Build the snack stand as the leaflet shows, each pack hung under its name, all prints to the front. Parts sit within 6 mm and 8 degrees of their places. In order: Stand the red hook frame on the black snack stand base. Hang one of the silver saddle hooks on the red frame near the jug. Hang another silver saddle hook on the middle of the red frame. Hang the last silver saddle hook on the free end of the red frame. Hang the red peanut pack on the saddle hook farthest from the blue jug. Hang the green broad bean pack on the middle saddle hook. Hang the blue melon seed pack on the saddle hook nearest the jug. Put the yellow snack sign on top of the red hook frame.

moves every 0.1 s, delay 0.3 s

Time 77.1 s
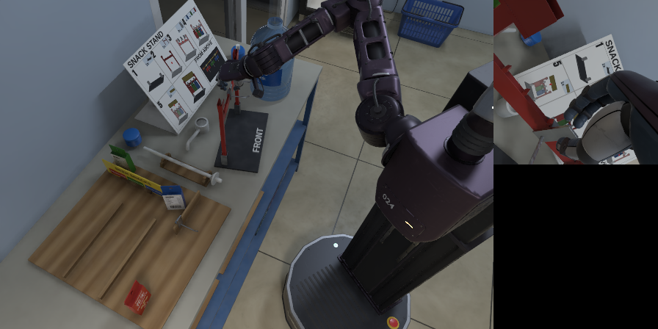C555 R490677443497593537402490518018t512524604i520555605m505555605r492534555l482533549e573617448

R496471465493504501500l500499500e488499499
R495471458491506501500e482488495
R495472455491507501500e479475489
R495472453491507501500e479467484
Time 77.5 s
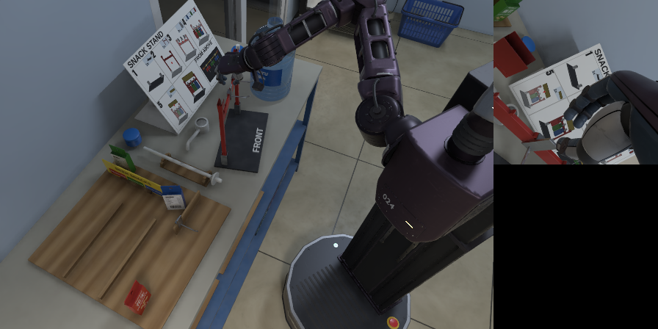C555 R489666436497595533403490521018t512524604i520555605m505555605r492534556l482533550e572615447

R495472453491506501500e481463480
R494471454490506502500e484459474
R494471455490506502500e488458470
R495472454490506502500e487467472
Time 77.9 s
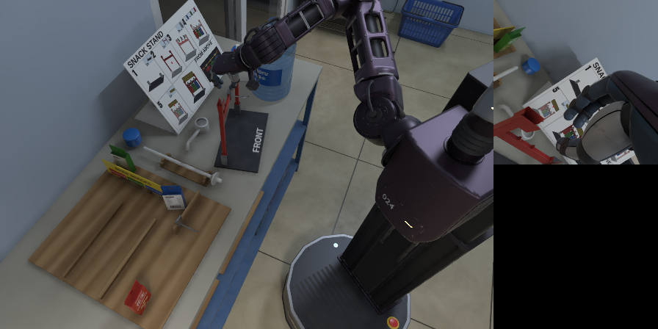C555 R487655417498598521405492532018t512524604i520555605m505555605r492534556l482532550e563602441

R495474458491506501500e487478478
R496478466492505501500e489486484
R497486478494503501500
R499493489
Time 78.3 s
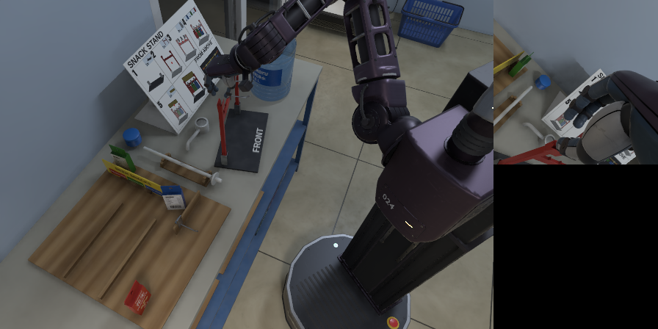C555 R485642396498600507409495542018t512524604i520555605m505555605r492534556l482532550e558588429

hold
hold
hold
B501501500
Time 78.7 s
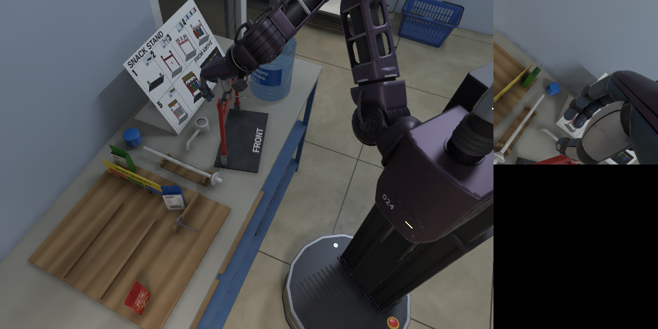C555 R485639390497600501411497545018t512524604i520555605m505555605r492534556l482532550e556586426

B508506500
B520515500
B531523501
B536526501
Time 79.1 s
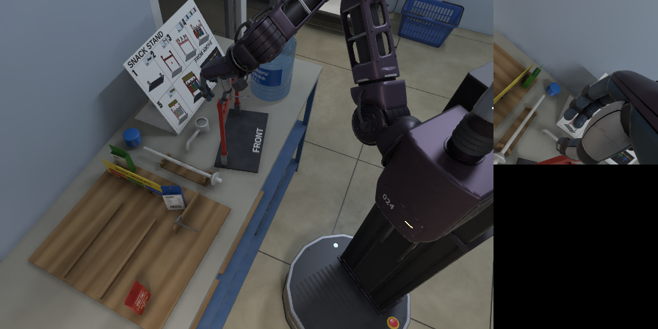C555 R485639390497600501410497544018t512524604i520555605m505555605r492534556l482532550e555586425

B532523501
B521515500
hold
hold
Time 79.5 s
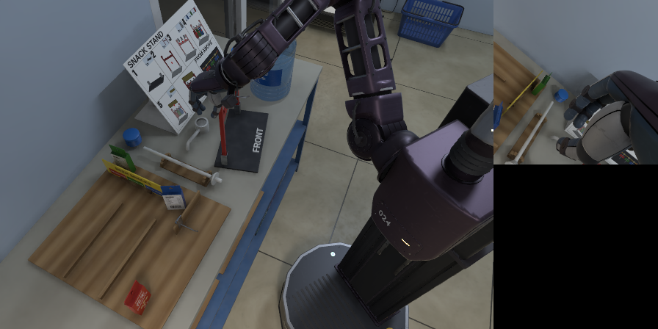C555 R477639374497600502410497544018t512524604i520555605m505555605r492534556l482532550e548586410

hold
hold
hold
hold
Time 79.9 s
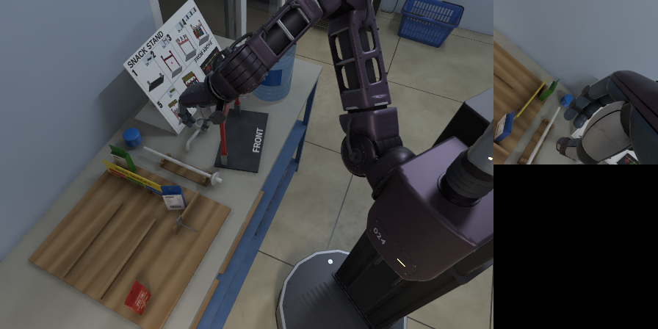C555 R476639373497600501410497544018t512524604i520555605m505555605r492534556l482532550e548586408

hold
hold
R497511497
R493523493
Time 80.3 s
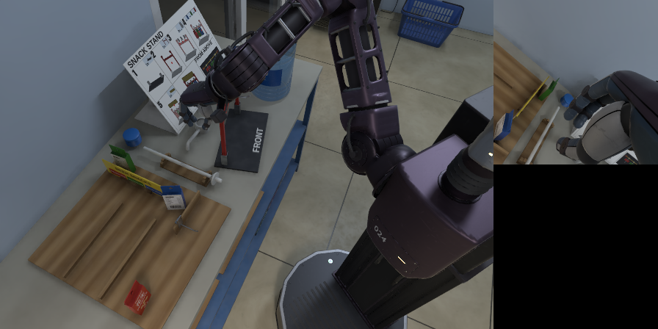C555 R476639372497600501410497544018t512524604i520555605m505555605r492534556l482532550e547586408

R488536489
R485543488
R484548488
R485548488
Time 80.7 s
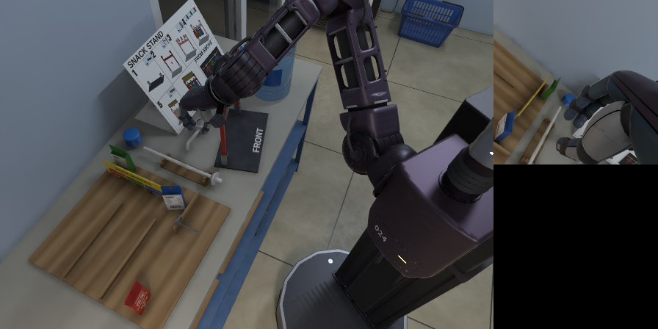C555 R474645370497600501410497544018t512524604i520555605m505555605r492534556l482532550e542587407

R485549487
R485548487
R485548488500499501500
R485548488
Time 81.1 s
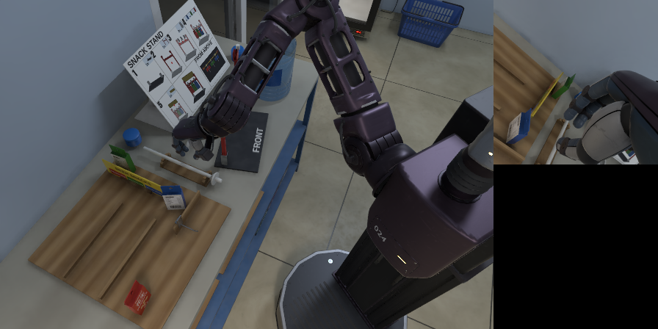C555 R468664366497600502410497544018t512524604i520555605m505555605r492534556l482532550e526594403

R485548488500500501500e466524481
R485548488e467525477
R486546489e471526479
R487545490e473529479
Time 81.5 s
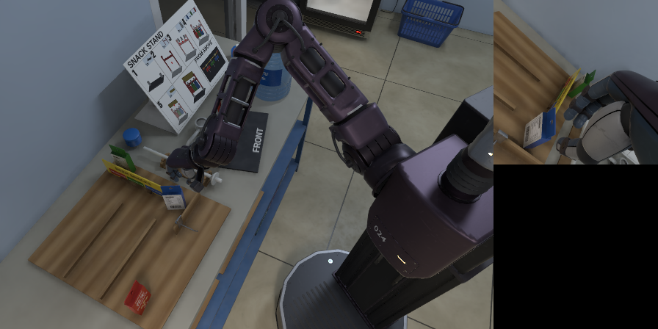C555 R461685361497600502410497544018t512524604i520555605m505555605r492534556l482532550e511603396

R490539493e479525483
R495533495e485522487
R498524498e490517491
R500517499
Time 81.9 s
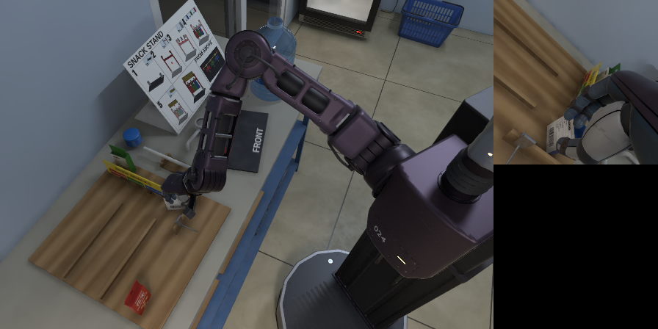C555 R456704357497600502410497544018t512524604i520555605m505555605r492534556l482532550e500614387

R501508499
R501503499
hold
hold
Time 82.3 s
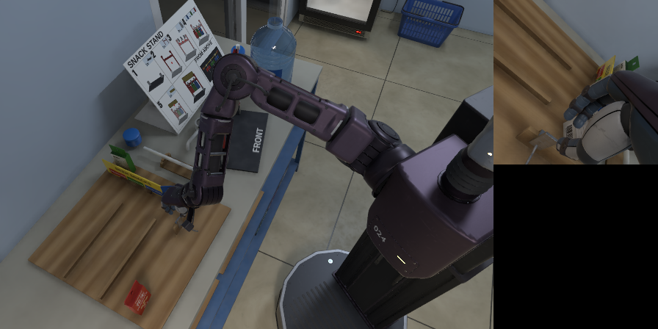C555 R455714356497600502410496544018t512524604i520555605m505555605r492534556l482532550e497619384

hold
hold
hold
R502499500
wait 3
R501504499
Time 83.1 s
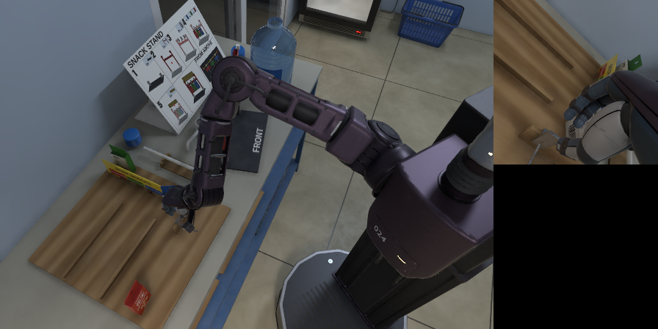C555 R455714356496600502410496544018t512524604i520555605m505555605r492534556l482532550e497619384

R500508499
R500513499501500501500
R500515499
R500514499
R501511499
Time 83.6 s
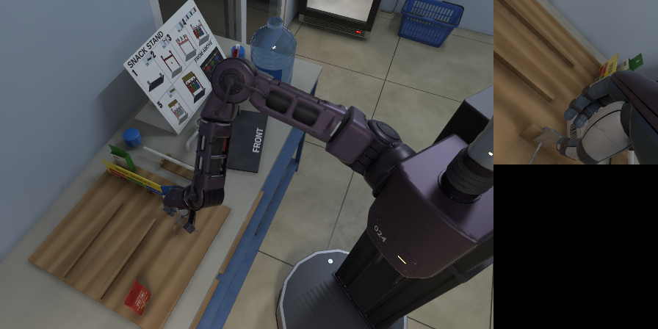C555 R455717356496600502410496544018t512524604i520555605m505555605r492534556l482532550e496621383

R501506500
hold
hold
hold
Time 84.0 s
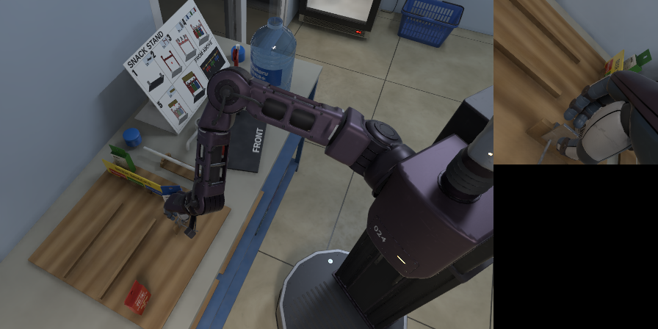C555 R454722356496600502410495544018t512524604i520555605m505555605r492534556l482532550e494625381

R501499499t500505500i500495500m500495500
hold
Ri500495500m500495500
Rt500504500i500495500m500495500
Rt500504500i500495500m500495500
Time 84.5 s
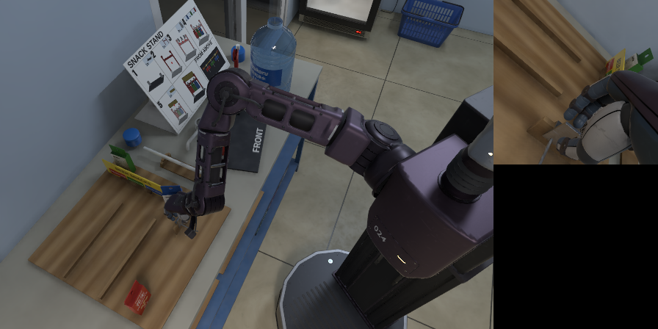C555 R454722356496600502410495544012t513527604i520552605m505552605r492534556l482532550e494625381

Rt500504500i500495500m500495500
Rt500504500i500494500m500495500
Rm500496500
Rt501506498i499497498m500498498r500500499
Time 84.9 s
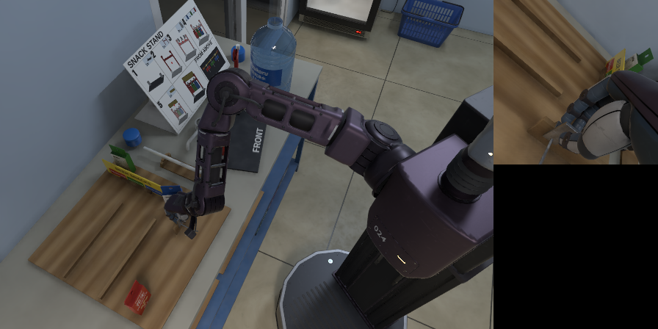C555 R454722356496600502410495544003t513531604i520547606m505547605r492534556l482532550e494625381

Rt501511495i498495497m499496496r500500497l500500498
R501498499t502516493i498494496m499494495
R501493499t502514494l501500498
R501487500i498493497m500493497r500500498l501501498
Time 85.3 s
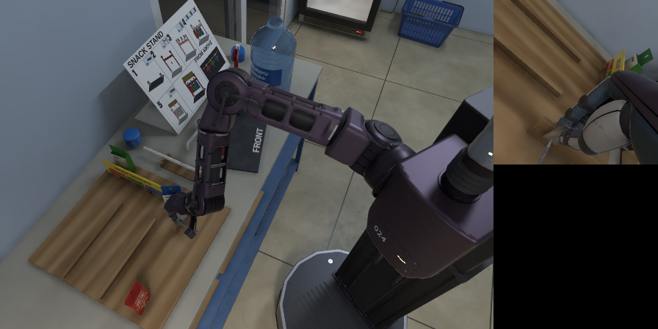C555 R454722356496600502410495544000t513533604i520545606m505545605r492534555l482532550e494625381

R501480500r500500498
R501472500r500500498l500500498
R502462500
R503454502t501513495r499500498l500500498e518470515
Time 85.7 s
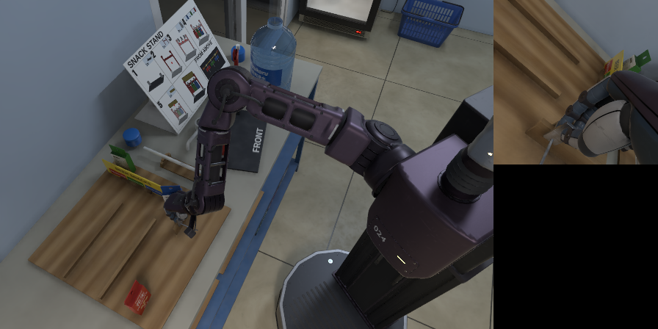C555 R454717356496600502410495544000t513534604i520545605m506545605r492534552l483533547e496622383

R504447507500499500500e524467520
R507447515e531470528
R511449523500498500500r500501498l500501498e537476534
R515452529e542480536
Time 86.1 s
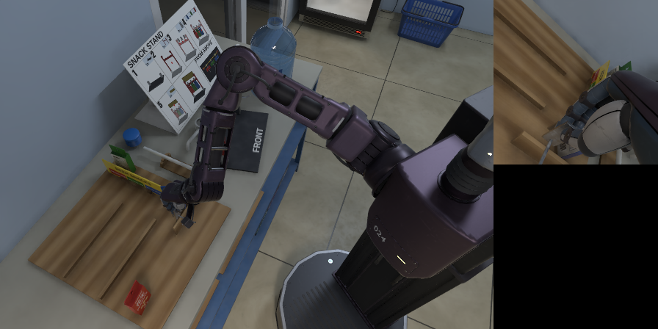C555 R455702357495600502410495544000t513534604i520545605m506545605r492534550l482533545e503610390

R516453531501498500500e546480533
R516453532501498500500e548478526
R516453532501497500500e551475519
R516452532r500501499l500501500e552474512
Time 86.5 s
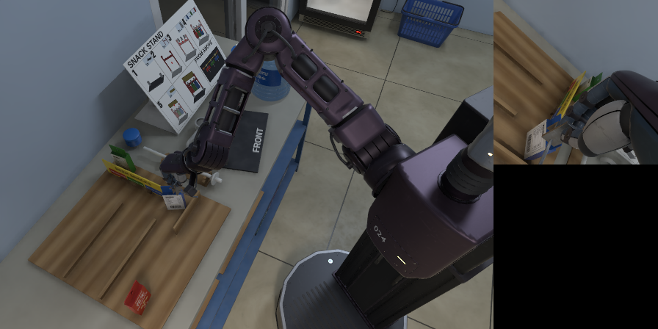C555 R459682367495600501409495541000t513534604i520545605m506545605r492535548l482534543e520601404

R515453532501498500500e551477507
R515452533501498500500e549489511
R515452533501498500500e546501516
R515452533501498500500e540512520
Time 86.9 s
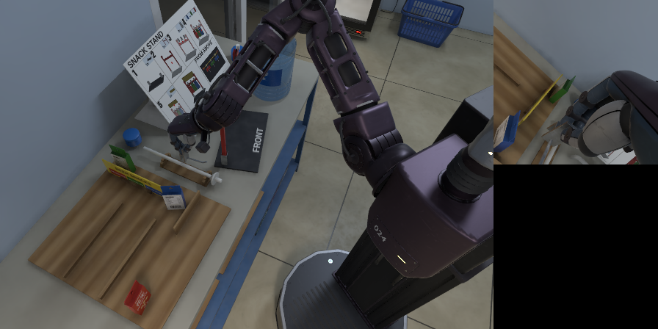C555 R465663380494600501408494538000t513534604i520545605m506545605r492535547l482535543e541592410

R515453532501497500500e533514516
R515453532e529512512
R515454531501498500500
R513457528501498500500
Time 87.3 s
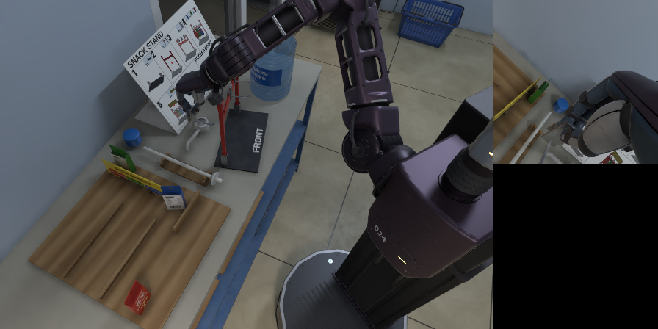C555 R471643394494600501406493535000t513534604i520545605m506545605r492536547l482535543e558595418

R511465522500498500500
R507476514
R503489506
hold
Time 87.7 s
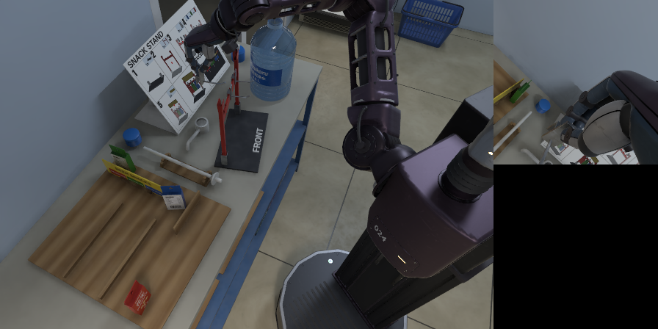C555 R477624408493600501405493531000t513534604i520545605m506545605r492536547l482535543e566597419

hold
hold
hold
hold
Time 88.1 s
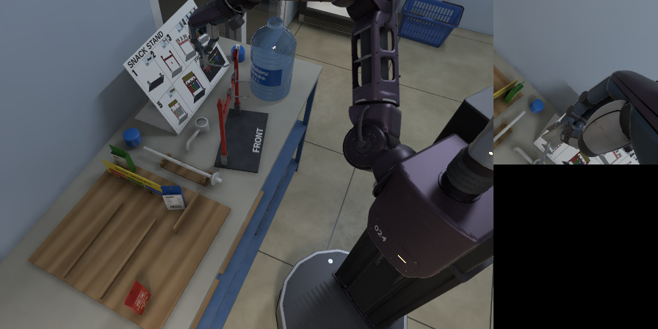C555 R478621410493600501405493531000t513534604i520545605m506545605r492536547l482535543e567597419

R499500498
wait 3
R500500498 B496497500
B486490500
B474482499
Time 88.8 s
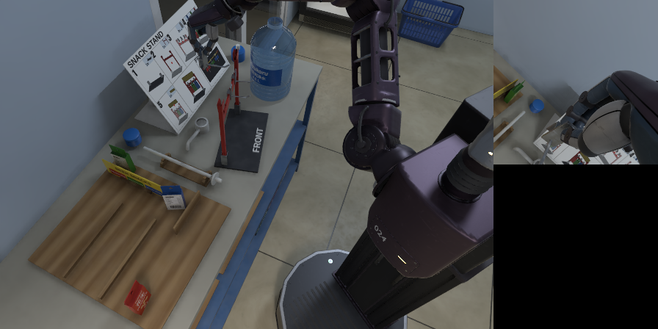C555 R478621409493600501405493531000t513534604i520545605m506545605r492536547l482535543e566596419

B465476499
R504499504 B464475499
B472480499
B485489499
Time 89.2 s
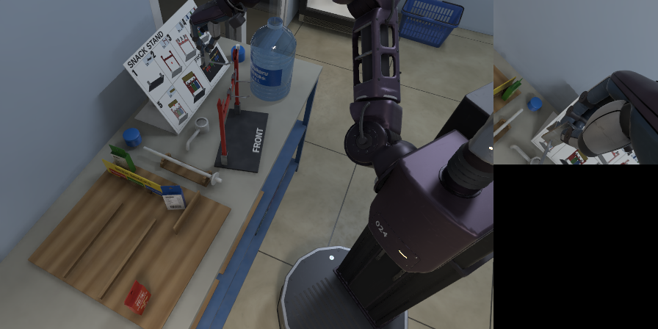C555 R481621417494600502405493531000t513534604i520545605m506545605r492536547l482535543e571597430

hold
hold
Rt501512495m498492496
R502500502500500500500
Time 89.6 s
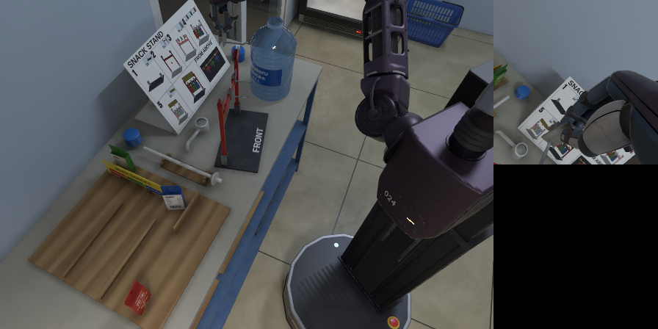C555 R488621429493600501405493531000t513534604i520545605m506545605r492536547l482535543e575596438

hold
Rt502513495i499494498m500494497
hold
R499499497
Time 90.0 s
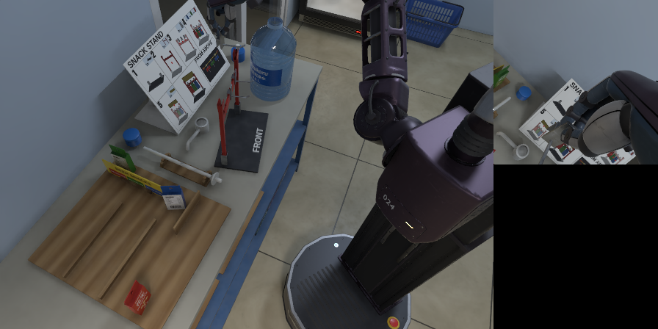C555 R487621428493600502405493531000t512533604i519545605m504544605r492536547l482535543e576596438

hold
hold
R500512498500499500500
R500525498501497500500
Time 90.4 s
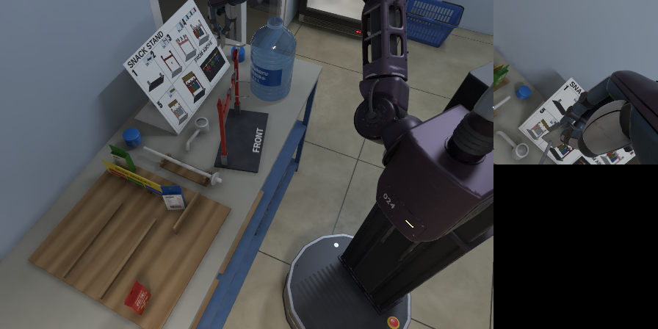C555 R487621428493600502405493531000t513533604i520545605m505544605r492536547l482535543e575596438

R500539498501495501500
R500546497501494501500
R500551496501494500500
R500552497501494500500
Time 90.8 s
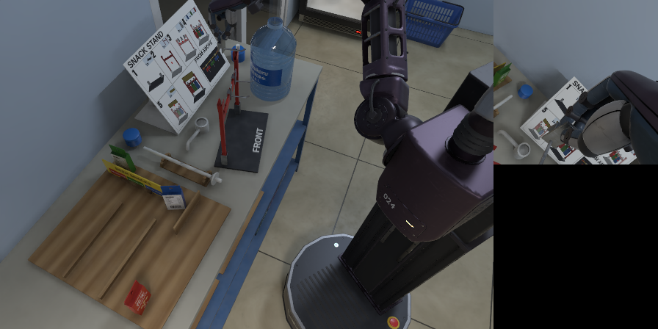C555 R487630428493600502404493528000t513533604i520545605m505544605r492536547l482535543e577600441

R500552497501493501500
R500549497501494501500
R500545497500495500500
R500538497500497500500
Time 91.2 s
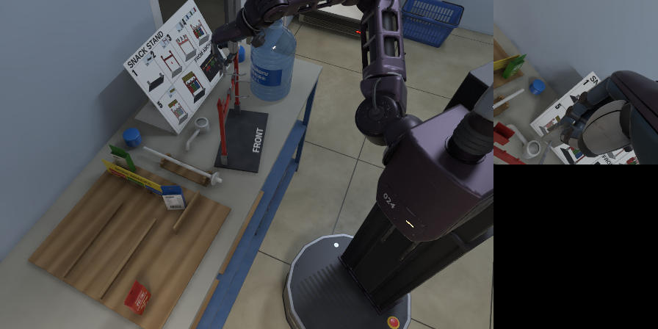C555 R487649428492600503402492520000t513533604i520545605m505544605r492536547l482535543e578608445

R500529498
R500519499
R500509499
R500503498
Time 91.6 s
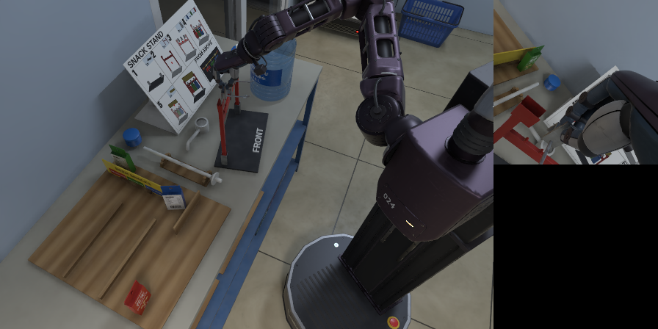C555 R487667427491600502401491514000t513533604i520545605m505544605r492536547l482535543e576613447

hold
hold
Rt500513496
R500501499
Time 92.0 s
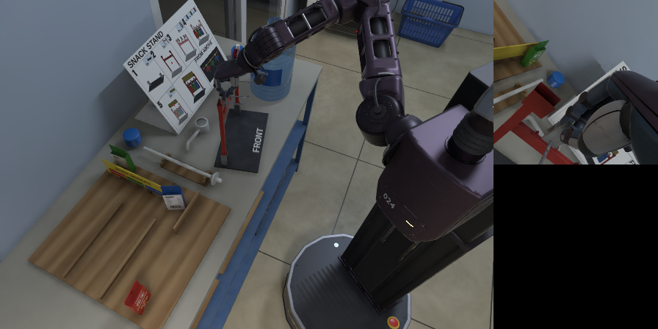C555 R487671427491600502401491514000t513533604i520545605m505544605r492536547l482535543e575614447

R500502499
R499504499
R499505498500499501500
R499506498
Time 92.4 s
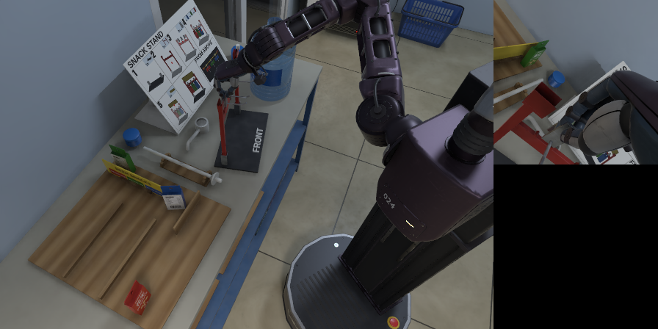C555 R487671427491600502401491514000t512534604i520545605m505544605r492536547l482535543e575614447

R500507498
R500508499
R500509499
R500509499
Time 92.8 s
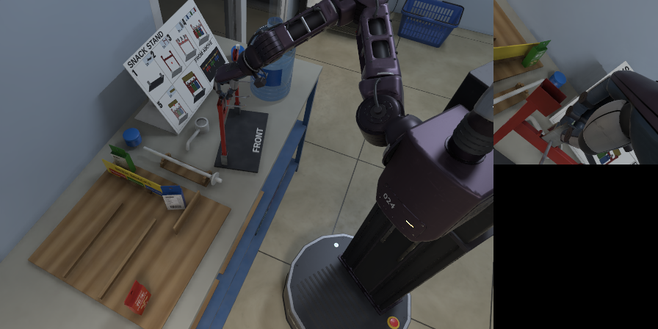C555 R487674427490600502401490513000t512534604i520545605m505545605r492536547l482535543e575615447

R500510498
R500510498
R500508499
R500505499
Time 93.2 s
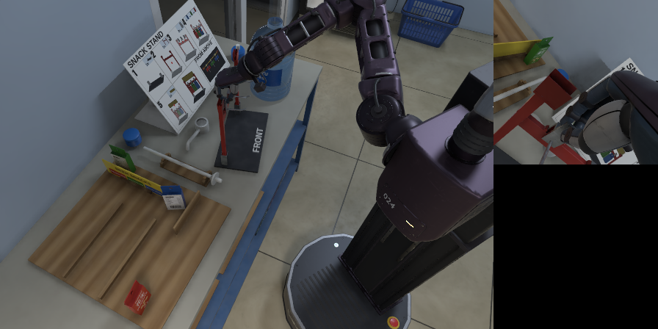C555 R487678427490600502401490513000t512534604i520545605m505545605r492536547l482535543e574617448

hold
hold
hold
R500500499t501506498i499497499m500496499
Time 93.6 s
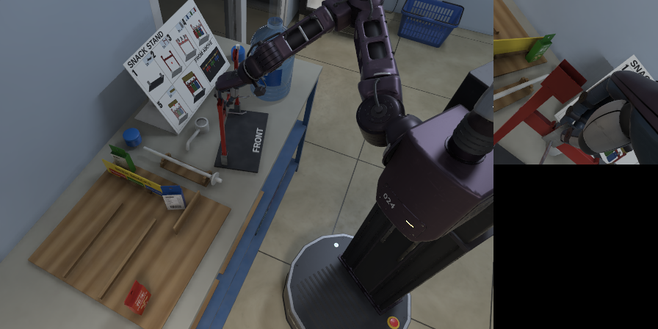C555 R487680427490600502401490513000t512534604i520545605m505545605r492536547l482535543e573618448

Rt501500500i500499500m500499500
Rt500498500i500502500m500502500
Rt500496500i500504500m500504500
Rt500491499i500511500m500510499r500500501l500500501
Ri500509500r500497503l500500503
Rt500494500i500506500m500506500r500499505l500499503
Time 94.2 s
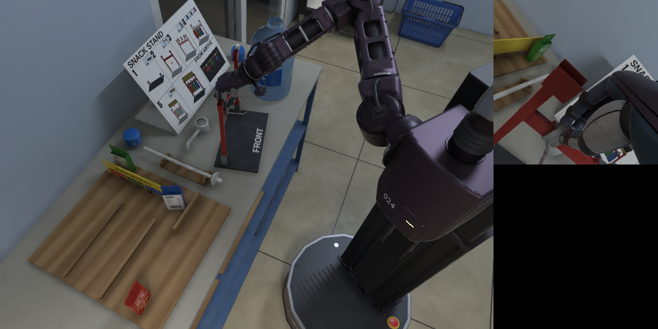C555 R487680427490600502401490513004t513531605i520548606m505547605r492536547l482535543e573618448

Ri500501500r500499503l501498505
Rt500500501r500500502
Rr500500503l500500502
R500497498t500501500l500500502
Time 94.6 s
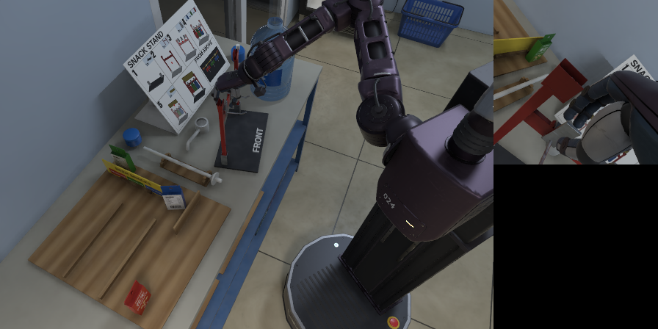C555 R487680427490600502401490513019t513523604i520555606m505555605r492534551l482534546e573618448

R500491498r500500503
R501485499
R501480499
R501480498
